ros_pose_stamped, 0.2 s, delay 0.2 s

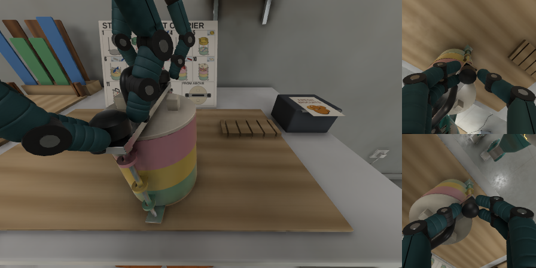R 282 66 184, 0 0 -100, -79 62 0, 21, tips 0 -19 145, 12 17 146, -12 20 146. L 429 63 183, 0 0 -100, 53 -85 0, 23, tips 0 20 145, 12 -19 146, -12 -20 147. Base. Head 0 37. Camera 195 0 233, 80 0 -60, 0 -100 0
right_pose: {position: {x: 0.2821, y: 0.0658, z: 0.1839}, orientation: {x: -0.437, y: 0.899, z: 0.001, w: 0.000}}
right_gripper: {position: 0.0212}
right_thumb: {thumb_x: 0.0000, thumb_y: -0.0195, thumb_z: 0.1447}
right_index: {index_x: 0.0115, index_y: 0.0172, index_z: 0.1455}
right_middle: {middle_x: -0.0115, middle_y: 0.0204, middle_z: 0.1465}
left_pose: {position: {x: 0.4292, y: 0.0635, z: 0.1831}, orientation: {x: -0.961, y: -0.277, z: -0.001, w: 0.001}}
left_gripper: {position: 0.0231}
left_thumb: {thumb_x: 0.0000, thumb_y: 0.0205, thumb_z: 0.1453}
left_index: {index_x: 0.0115, index_y: -0.0194, index_z: 0.1462}
left_middle: {middle_x: -0.0115, middle_y: -0.0201, middle_z: 0.1468}
base: {forward: 0.0000, left: 0.0000, turn_left: 0.000}
head: {pan: -0.001, tilt: 0.649}

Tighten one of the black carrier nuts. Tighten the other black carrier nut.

right_pose: {position: {x: 0.2828, y: 0.0658, z: 0.1839}, orientation: {x: -0.468, y: 0.884, z: 0.001, w: 0.001}}
right_gripper: {position: 0.0176}
right_thumb: {thumb_x: 0.0000, thumb_y: -0.0175, thumb_z: 0.1447}
right_index: {index_x: 0.0115, index_y: 0.0165, index_z: 0.1460}
right_middle: {middle_x: -0.0115, middle_y: 0.0182, middle_z: 0.1464}
left_pose: {position: {x: 0.4289, y: 0.0635, z: 0.1833}, orientation: {x: -0.949, y: -0.314, z: -0.001, w: 0.001}}
left_gripper: {position: 0.0174}
left_thumb: {thumb_x: 0.0000, thumb_y: 0.0170, thumb_z: 0.1449}
left_index: {index_x: 0.0115, index_y: -0.0173, index_z: 0.1462}
left_middle: {middle_x: -0.0115, middle_y: -0.0166, middle_z: 0.1463}
base: {forward: -0.0001, left: 0.0000, turn_left: 0.000}
